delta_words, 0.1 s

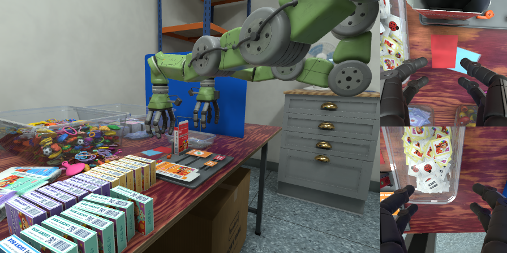R 71 177 949, 0 100 0, 52 0 85, 93, tips 18 -55 147, 18 55 147, -18 55 147, -18 -55 147. L -109 201 860, 0 100 0, -51 0 -86, 52, tips 18 34 147, 18 -34 147, -18 -34 147, -18 34 147. Base. Camera 269, 0 20 98, 100 -1 0

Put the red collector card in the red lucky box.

R open 1t500500500i500501500m500501500r500500500 L right 1 near 1 tipaway 0 open 1t500500500i500501500m500500500r500500500 B500500500
